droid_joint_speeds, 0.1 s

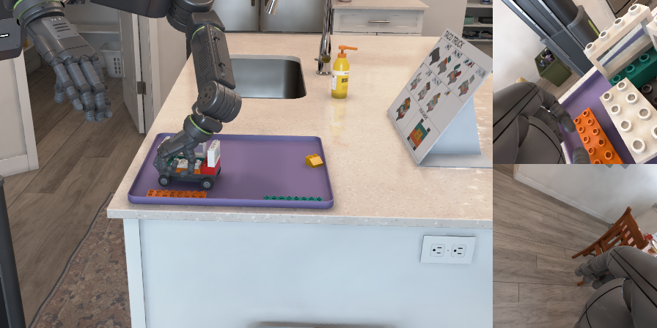R joints 120 29 -118 101 -104 61 -102, 576 -82 339, 0 0 -100, 100 0 0, 81, tips 13 -10 103, 18 89 104, 3 90 105, -11 90 102, -24 88 86. L joints 68 56 -102 90 113 -75 -119, 381 265 51, 0 0 -100, 80 60 0, 10, tips 14 -24 90, 14 -55 91, 5 -36 62, -8 -34 56, -18 -33 50. Torso joints 910. Base. Camera 1247 -535 588, -59 70 -40, 76 64 1

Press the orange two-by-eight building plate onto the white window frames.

[0.00, 0.00, 0.00, -0.01, 0.01, 0.00, -0.01, 0.00, 0.000, 0.000, 0.000, 0.000, 0.000, 0.000, 0.000, 0.000, 0.000, 0.000, 0.000, 0.000, 0.000, 0.000, 0.000, -0.19, -0.28, -0.17, -0.43, 0.03, 0.24, -0.25, 0.88, 0.000, 0.000, 0.000, 0.000, 0.000, 0.000, 0.000, 0.000, 0.000, 0.000, 0.000, 0.000, 0.000, 0.000, 0.000, -0.002, 0.000, 0.000, 0.00]
